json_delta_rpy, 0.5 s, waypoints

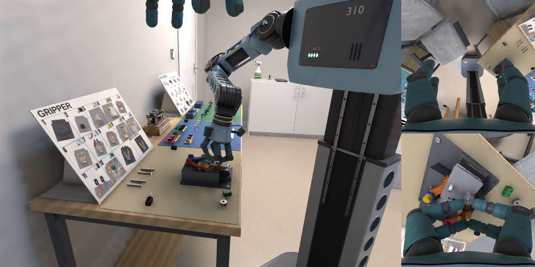R 325 -210 62, 20 -2 -98, 10 100 0, 9, tips 19 -13 109, 19 13 109, -19 7 106, -19 -7 106. L 563 87 448, 0 0 -100, 0 -100 0, 112, tips 19 66 131, 19 -66 131, -19 -66 131, -19 66 131. Base. Camera 695 350 401, -47 -82 -33, -87 50 0

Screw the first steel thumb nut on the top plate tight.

{"right": {"rotation": {"roll": -0.2, "pitch": -0.4, "yaw": -1.8}, "grip": 0.16, "thumb": {"thumb_x": 0.0, "thumb_y": -4.1, "thumb_z": -0.1}, "index": {"index_x": 0.0, "index_y": 4.3, "index_z": 0.0}, "middle": {"middle_x": 0.0, "middle_y": 8.3, "middle_z": 2.1}, "ring": {"ring_x": 0.0, "ring_y": -8.3, "ring_z": 2.0}}, "left": {"position": {"x": 0.6, "y": -0.5, "z": 0.5}}, "base": {"forward": 0.1, "left": 0.0, "turn_left": 0.0}}
